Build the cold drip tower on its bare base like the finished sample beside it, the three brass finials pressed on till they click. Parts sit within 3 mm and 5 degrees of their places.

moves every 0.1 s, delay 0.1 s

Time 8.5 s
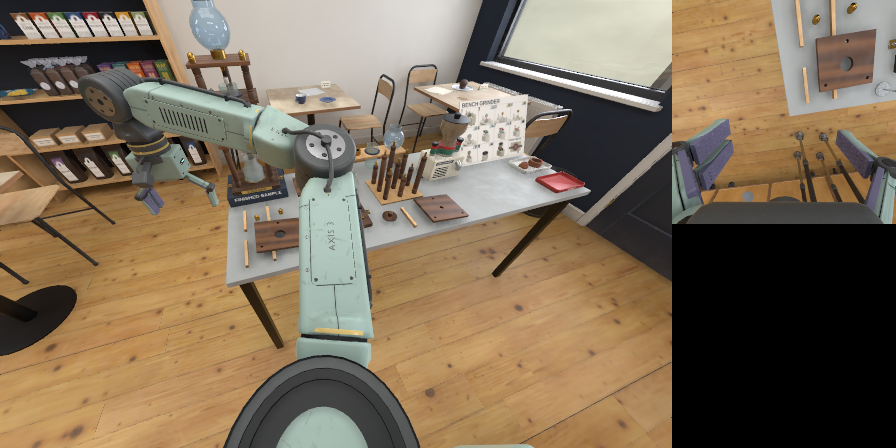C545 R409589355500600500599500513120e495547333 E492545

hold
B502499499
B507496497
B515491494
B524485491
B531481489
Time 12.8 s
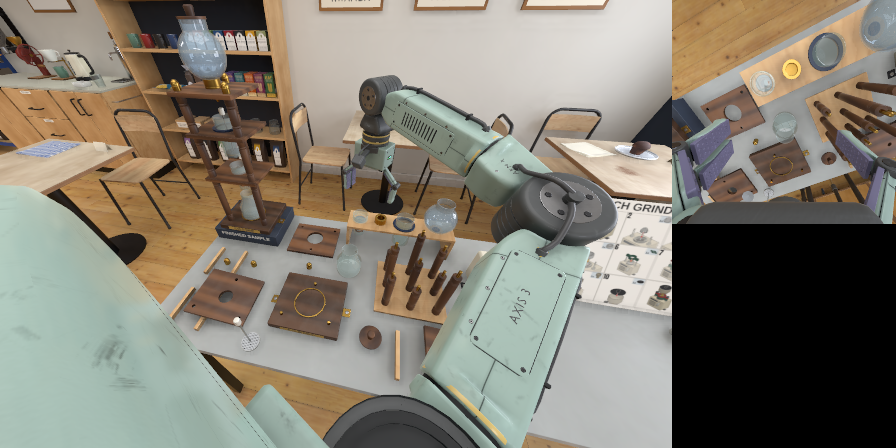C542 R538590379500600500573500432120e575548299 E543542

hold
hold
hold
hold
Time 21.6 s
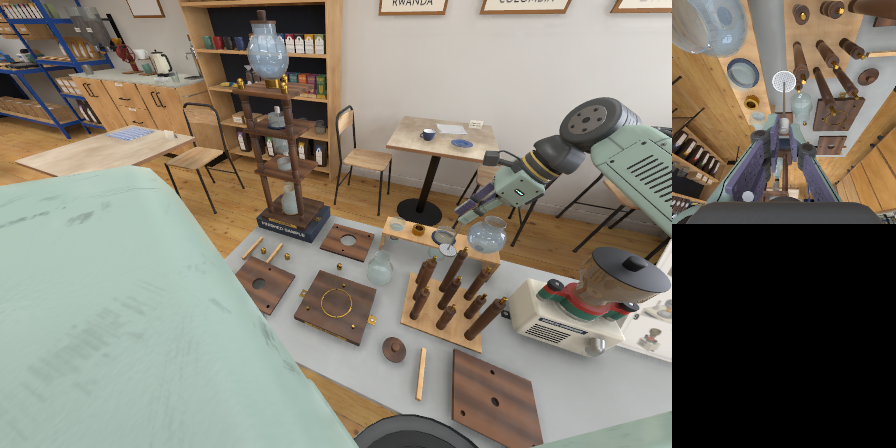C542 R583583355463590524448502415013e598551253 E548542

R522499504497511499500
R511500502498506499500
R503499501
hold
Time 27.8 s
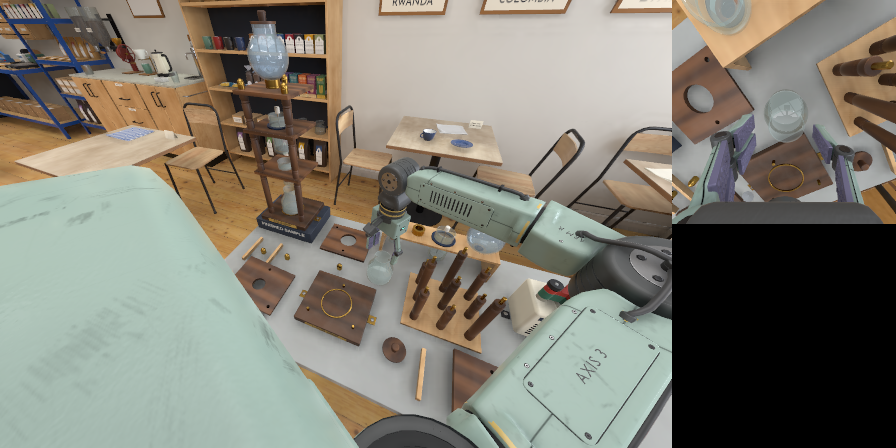C542 R534623360500600500560501420073e588556287 E548542

R502516499
R502518499
R501512500500500499470e500502501
R500507500e499498501
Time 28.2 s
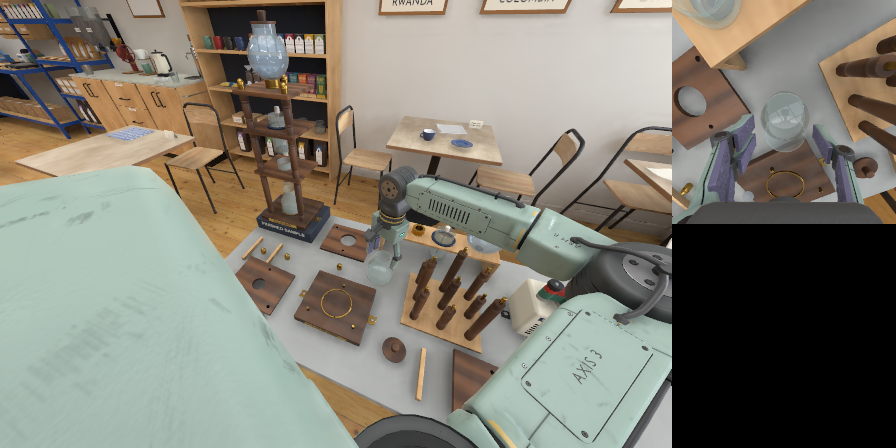C542 R535629360500600500560500420072e588559287 E548542

R499504500
hold
hold
hold
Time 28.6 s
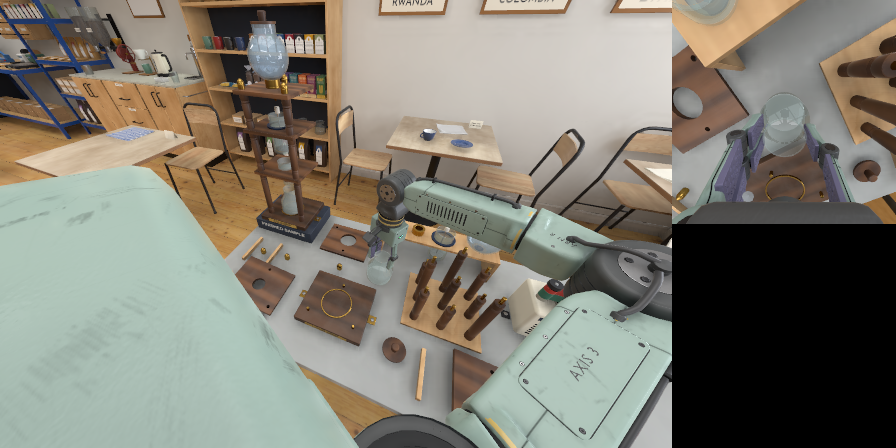C542 R535630360501600500560500420048e588559287 E548542

hold
R500491500
R497482498500497500500
R488476491500488500500
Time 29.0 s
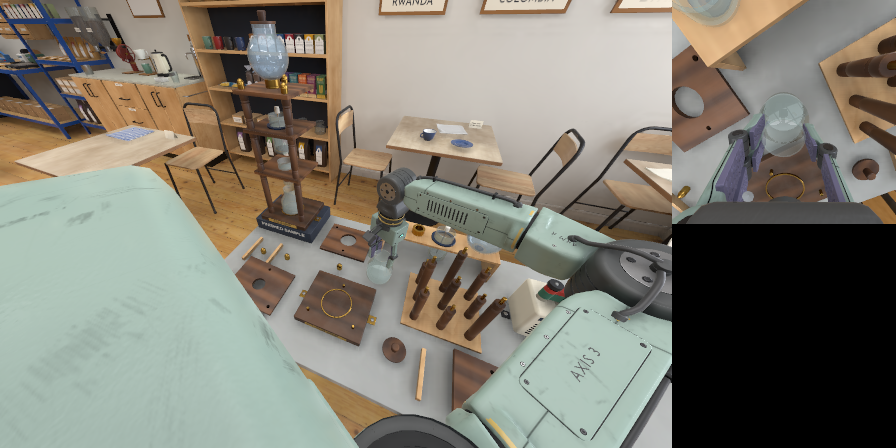C542 R535628359500600500561500420048e588558287 E548542

R478478482500478500500
R471484477500471500500e498493500
R469491476500469500500e497495502
R468496476499469500500
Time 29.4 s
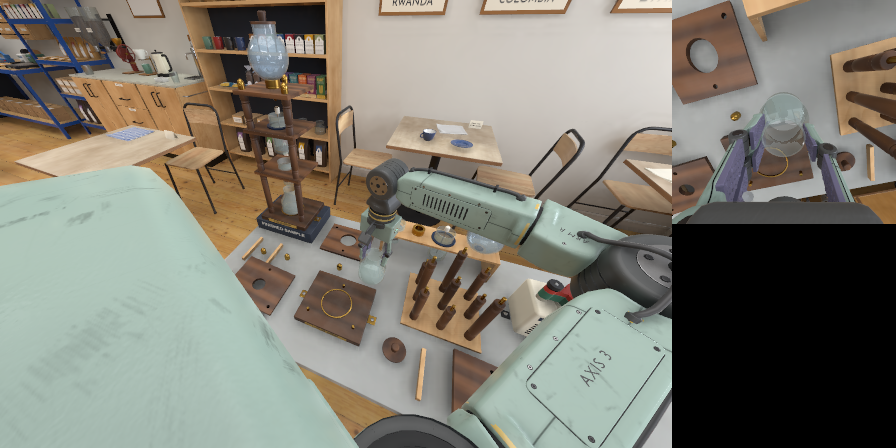C542 R526620352501600501583500444048e588555286 E548542

R469498476499470500500
R475500481500476500500
R482501486500482501500
R489502492500489501500
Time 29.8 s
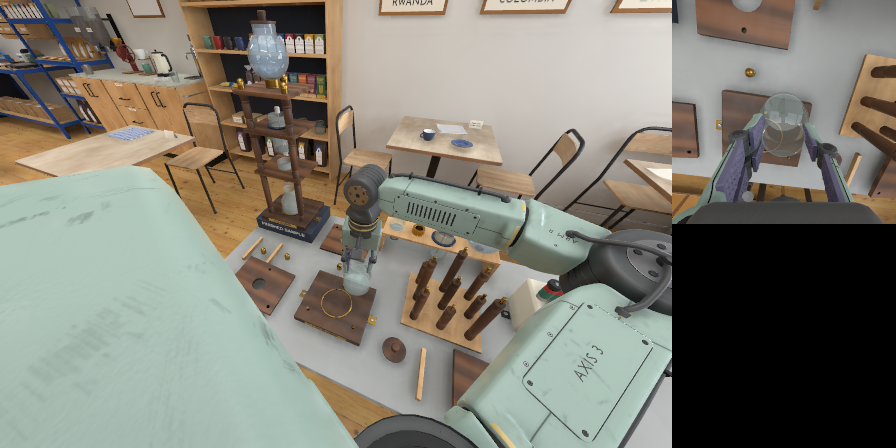C542 R513619343500600501598500482048e586556289 E548542

R495501496500495500500
R498500499
hold
hold
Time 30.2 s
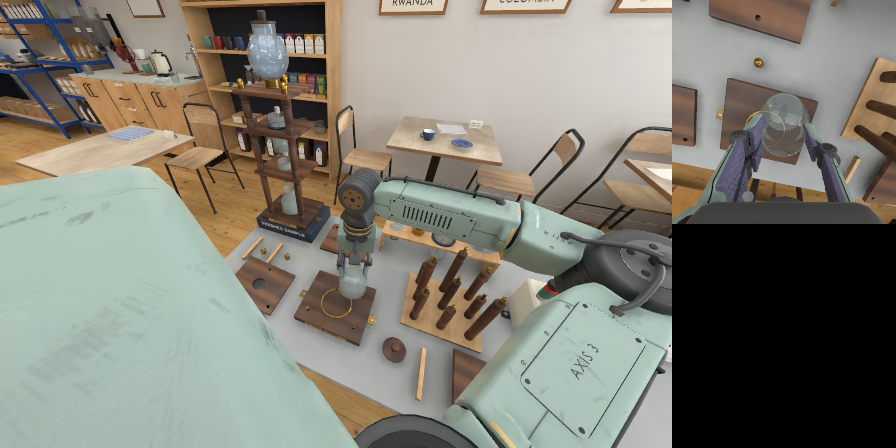C542 R512620342500600501599500486048e586556290 E548542

hold
hold
R491500492e497495502
R481500484e494494506
R473500478500499500500e492494509
